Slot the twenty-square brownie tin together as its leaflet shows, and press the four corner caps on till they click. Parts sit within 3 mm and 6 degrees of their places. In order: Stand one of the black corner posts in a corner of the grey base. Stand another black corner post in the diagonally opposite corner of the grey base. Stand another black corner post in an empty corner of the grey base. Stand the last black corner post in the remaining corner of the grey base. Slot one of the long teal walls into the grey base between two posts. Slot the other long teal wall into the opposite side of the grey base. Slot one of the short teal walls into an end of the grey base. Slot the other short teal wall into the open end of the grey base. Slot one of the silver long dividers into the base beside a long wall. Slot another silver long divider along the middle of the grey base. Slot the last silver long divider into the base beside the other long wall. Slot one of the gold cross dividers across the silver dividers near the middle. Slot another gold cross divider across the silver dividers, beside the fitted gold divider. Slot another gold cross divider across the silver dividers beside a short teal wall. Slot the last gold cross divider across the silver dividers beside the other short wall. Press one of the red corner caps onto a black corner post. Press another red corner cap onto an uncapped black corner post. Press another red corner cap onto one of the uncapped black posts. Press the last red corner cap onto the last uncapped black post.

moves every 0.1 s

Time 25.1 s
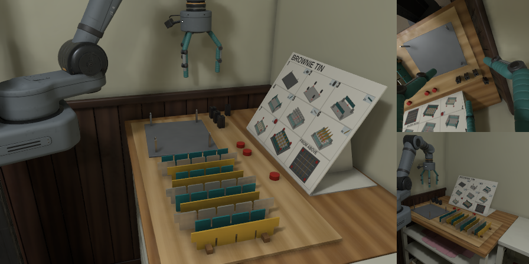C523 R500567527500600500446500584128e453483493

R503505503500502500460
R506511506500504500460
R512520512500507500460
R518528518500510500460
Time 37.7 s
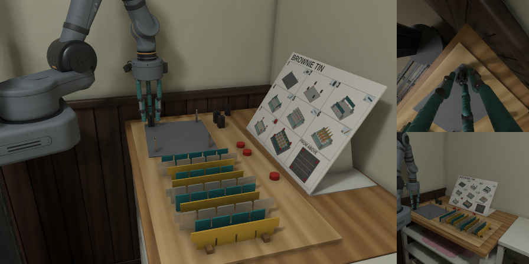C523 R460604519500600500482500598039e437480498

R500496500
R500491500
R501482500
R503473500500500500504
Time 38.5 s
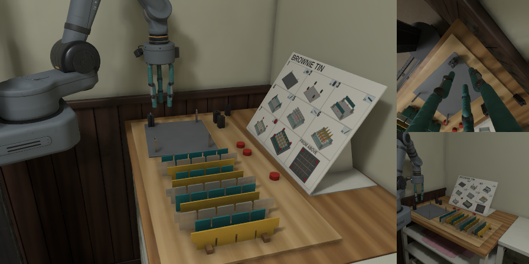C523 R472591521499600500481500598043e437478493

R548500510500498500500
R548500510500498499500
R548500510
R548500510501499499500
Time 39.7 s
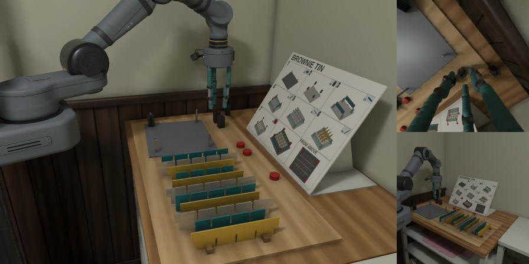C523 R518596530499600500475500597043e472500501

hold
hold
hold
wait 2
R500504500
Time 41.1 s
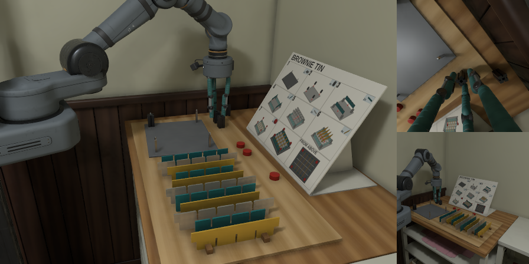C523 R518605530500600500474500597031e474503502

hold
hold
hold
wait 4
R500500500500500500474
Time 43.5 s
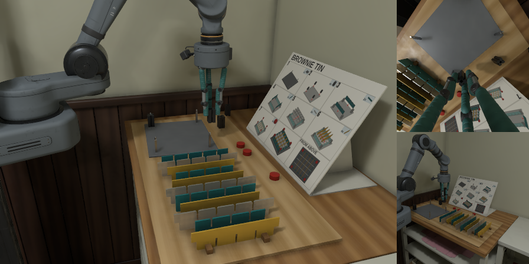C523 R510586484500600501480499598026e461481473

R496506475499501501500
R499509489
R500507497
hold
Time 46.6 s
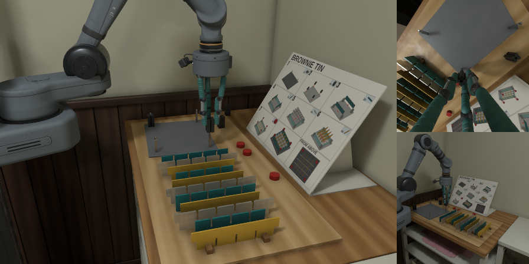C523 R510590477499600500481500598026e463482470

R500505500
R500505500
R500504500
R500503500
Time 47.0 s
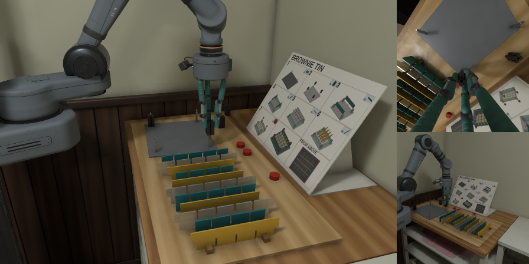C523 R510593477499600500481500598026e464482471

hold
hold
hold
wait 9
R500505500
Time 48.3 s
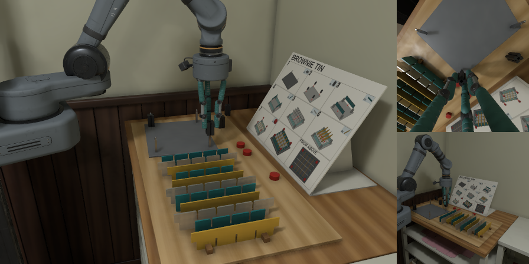C523 R510593477500600500481500598026e464482471

R500512500
R500518500
R500520500
R500518500
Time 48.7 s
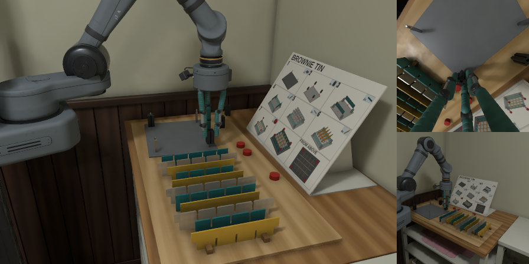C523 R510601477499600500481500598026e468485471

R500514500
R500507500
hold
hold
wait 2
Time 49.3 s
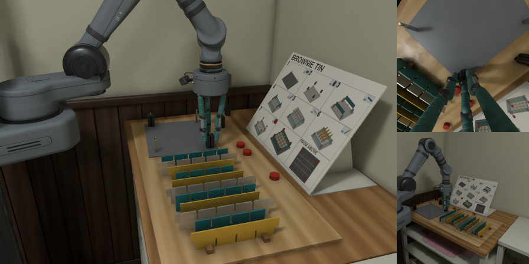C523 R510603477500600500481500598026e470486472

hold
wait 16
R500501500500500500513
hold
hold
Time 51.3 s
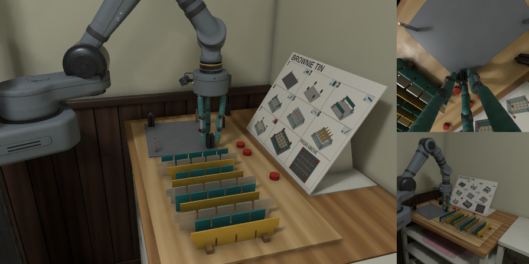C523 R510604477499600500481500598033e470486472

hold
R500498500
R500493500
R500486500
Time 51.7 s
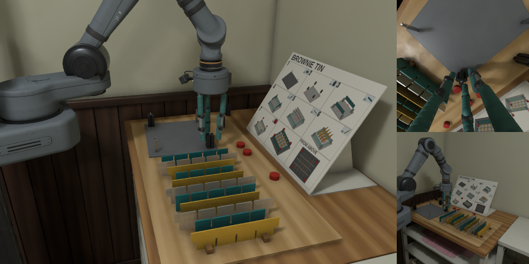C523 R510602477500600500481500598039e469486472

R500475501
R501468504500502500500
R504474515501508501500
R508484528502514501504
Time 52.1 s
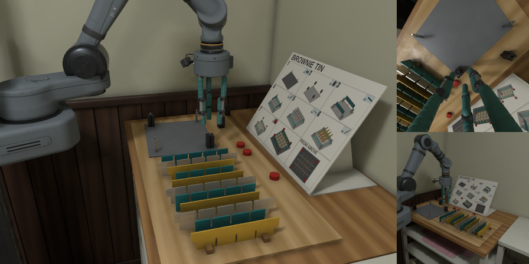C523 R511590481499600501489499599039e463482472

R511493540503519501500
R512498548504522501500
R513500550504524501500
R514501550504525501500
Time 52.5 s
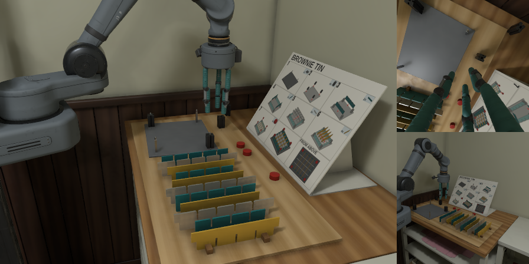C523 R516589499499600505518495598043e467486480

R514501550504524501500
R514500550504524501500
R514500550505525501500
R513500551505524502500
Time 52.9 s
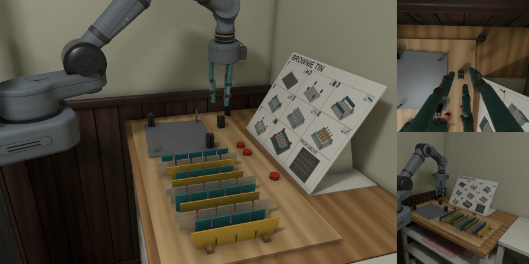C523 R522589524499599512557491582043e472494491

R514500550505524502500
R515500550505524502500
R514500548504523503500
R512503543504521503500
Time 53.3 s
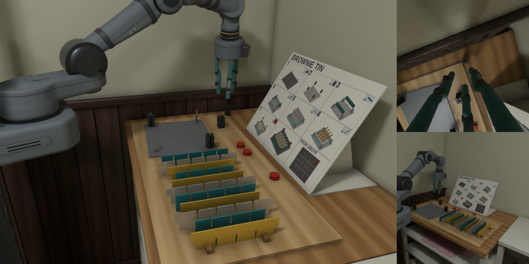C523 R528589545499599517582491556043e477507501

R510513531504515501500
R507521519503509500500
R504519509
R503514503
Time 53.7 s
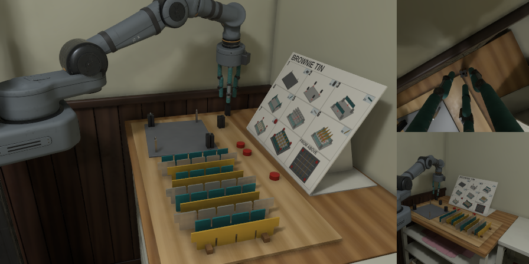C523 R530597552500598520588491546043e480516506

R501507499
hold
R501500500
hold
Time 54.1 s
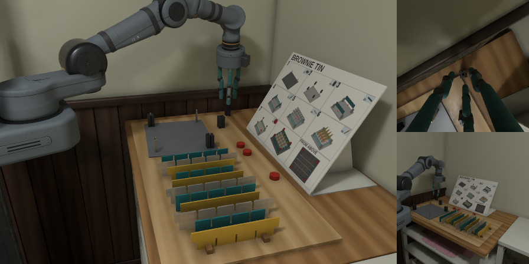C523 R530598552500598520588490546043e480517506

hold
hold
hold
R500504499
R500510499
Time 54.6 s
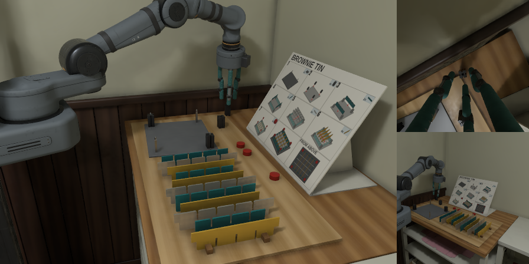C523 R530598552501598520588490546043e480517506

R500516500
R500520500
R500518500
R500512500500500500476
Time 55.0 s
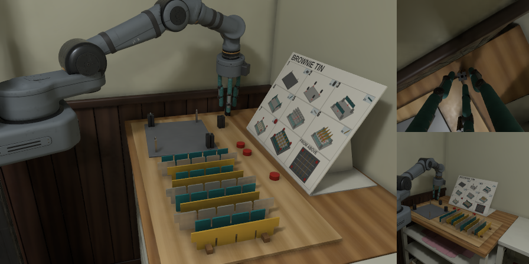C523 R530606552500598520588490546043e481519507

R500506500
R501502501
hold
R500500500
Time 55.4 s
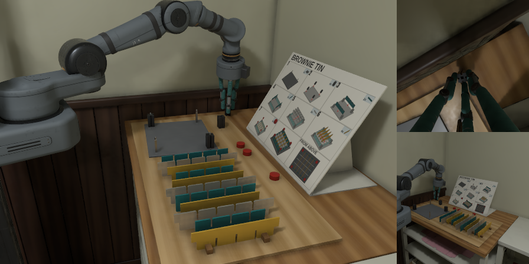C523 R530608552500598520588491546027e481521507

hold
hold
R500495500500500500490
R500488500
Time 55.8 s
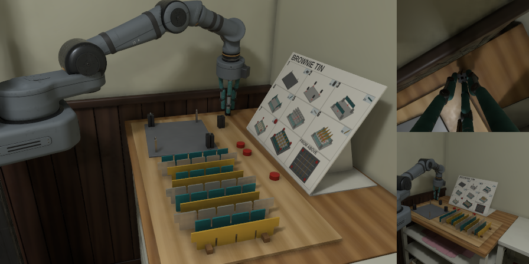C523 R530607552500598520588490546026e481520507

R500478500
R499470500
R498463499
R496462496
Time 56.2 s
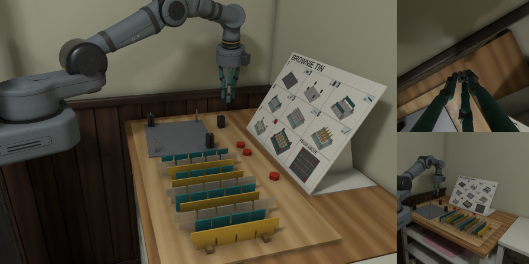C523 R530597552501598520588490546026e480515506

R487473487500497501500
R476487479500494501500
R468495472499493500500
R463498467499493501500
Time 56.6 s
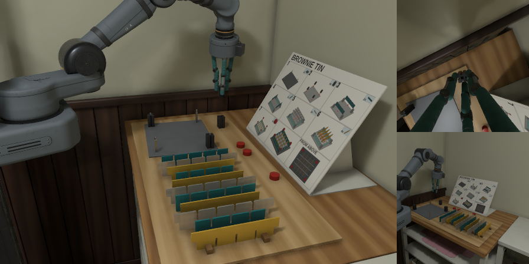C523 R521587543500598521585489552026e471500500

R462500466499492501500
R463501466499492501500
R466502469498492502500
R470503473499493502500
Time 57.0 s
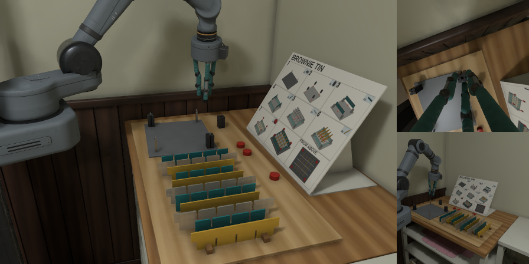C523 R505587529497598520578489562026e460487492

R481506483499496501500
R491509492499498501500
R497507497
hold
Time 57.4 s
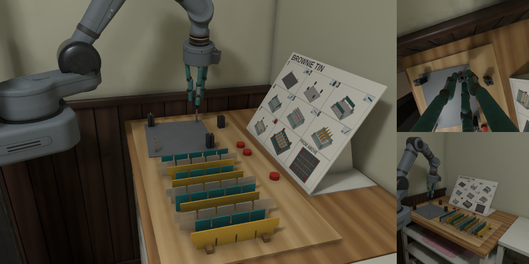C523 R500590525495598520576491565026e457485490

hold
hold
hold
hold
hold
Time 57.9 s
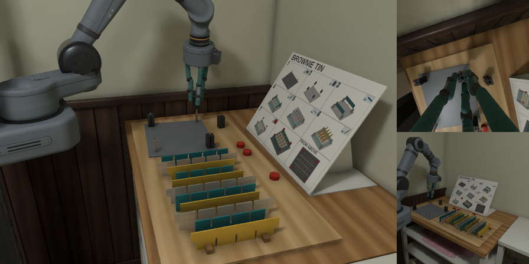C523 R500590524495598519576491565026e457485490

R501502500500499500500
R502505501500498500500
R501506501
R500505500
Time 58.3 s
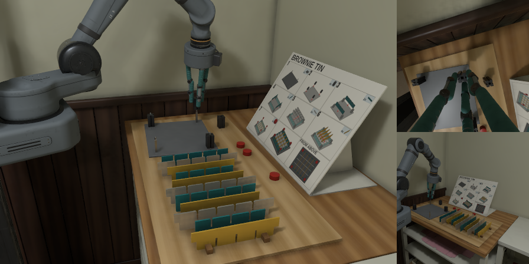C523 R500592525495598519575491566026e459486491

R500504499
R500505500
hold
hold
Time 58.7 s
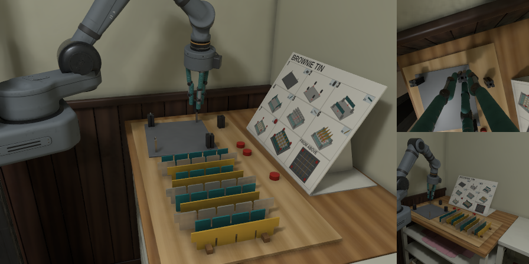C523 R500593524495598519575491566026e459487491

hold
R500505500
R500512500
R500518500
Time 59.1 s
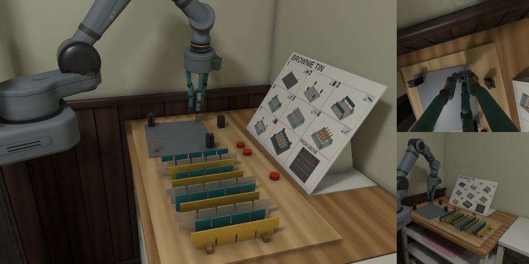C523 R500596524495598519575491566026e460488492

R500520500500500499500
R500518500
R500514500
R500508500
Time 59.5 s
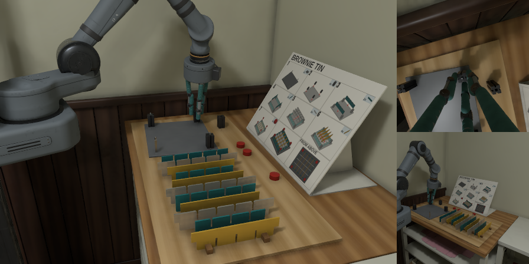C523 R500603524496598519575490566026e463491493

hold
hold
R500501500500500500513
hold
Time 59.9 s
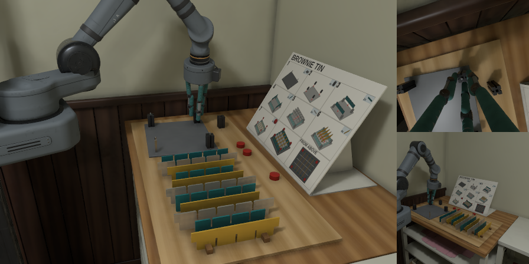C523 R500604524496598520574490566026e463491493

hold
hold
hold
hold
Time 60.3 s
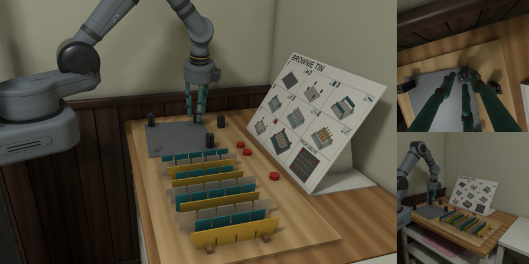C523 R500604524496598520575490566039e464491494

R500497500
R500491500
R501481500
R501470500
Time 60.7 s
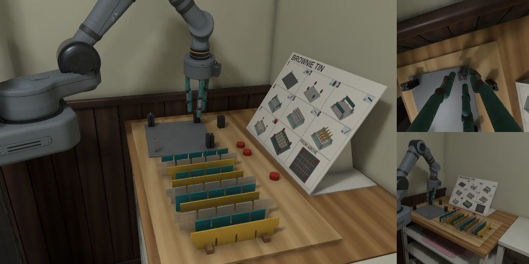C523 R501598524496598520575490566039e462489493

R507468497498499500500
R518476493495499499500
R531487488492498499504
R541496485489497498500
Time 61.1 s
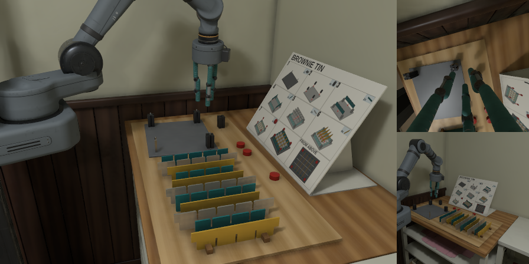C523 R510589521497599511573495568041e462488491

R541505485489498498500
R531514489492499498500
R519518493496499498500
R507516497
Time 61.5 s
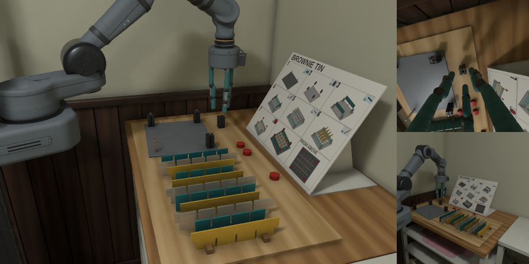C523 R522595516499600501571500570043e472497494

R501511499
R500505500500500499500
hold
hold
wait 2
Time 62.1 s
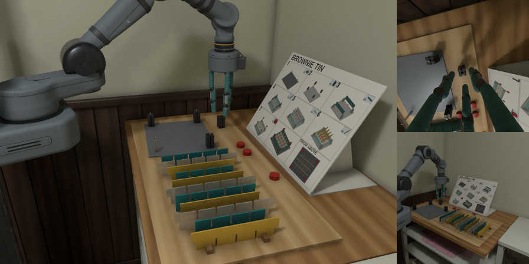C523 R522597516500600501571500570043e473498494

hold
hold
R499504501
R499508501
R500513500
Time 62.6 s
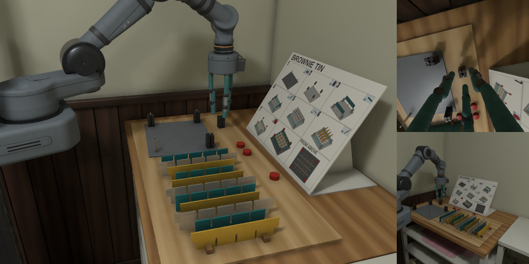C523 R522599516500600501571500570043e473498494

R500516500
R500515500
R500510500500500500476
R500505500
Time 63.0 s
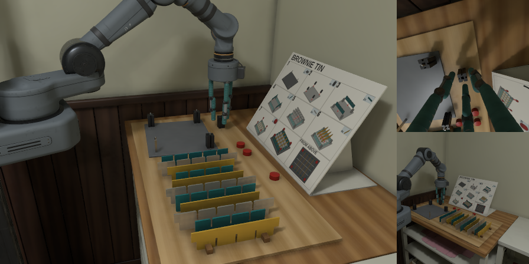C523 R522605516500600500571500570038e475501495

R500502500
R500501500
hold
hold
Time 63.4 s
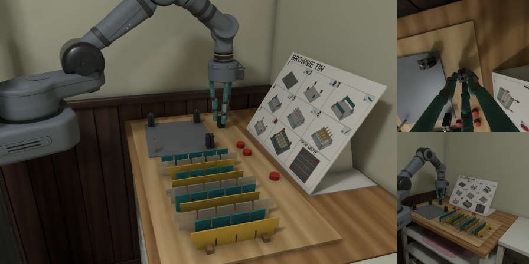C523 R521605516500600500571500570026e475501496

R500494500500500500490
R500487500
R500475500
R499467499500499500500
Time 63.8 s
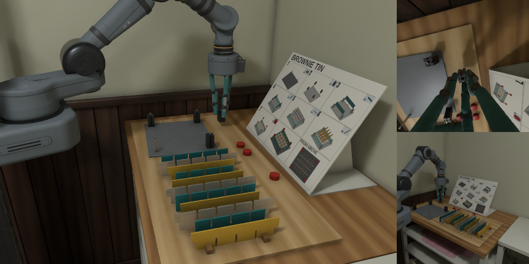C523 R522599516500600501571500570026e473498494

R496465496500496500500
R490470491500492501500
R479482481499483501500
R470494471499475501500
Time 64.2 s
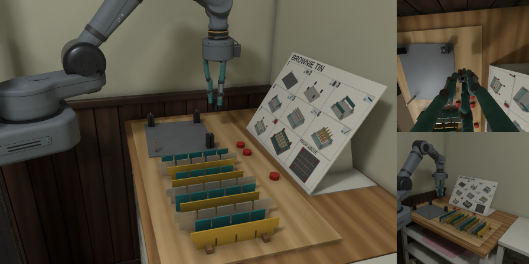C523 R515587510500600501556499583026e466490490

R465499465499470500500
R462499463499468501500e470479481
R461500463499467501500
R461500464499467501500
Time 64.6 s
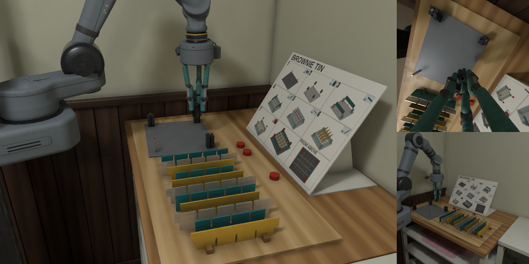C523 R501586497501600501517499599026e453480481

R461500463499467502500
R461500462499467502500
R462501463499467501500
R462501464499467501500
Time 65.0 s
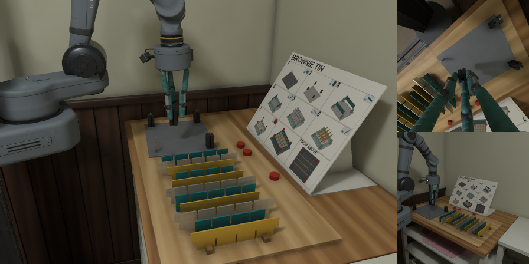C523 R482586479501600501462500592026e439474471

R466501467498471501500e472496487
R472502473498476502500e477498498
R482506484499484502500e491500509
R492509492499492501500e502501513
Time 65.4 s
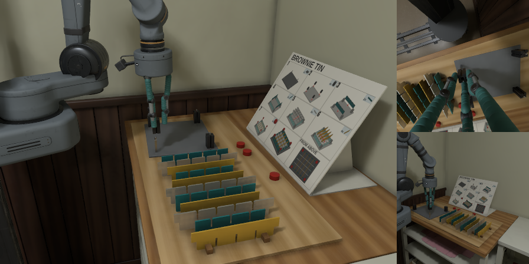C523 R471588469500600501435499576026e429473468

R498507496e504501509
hold
hold
hold
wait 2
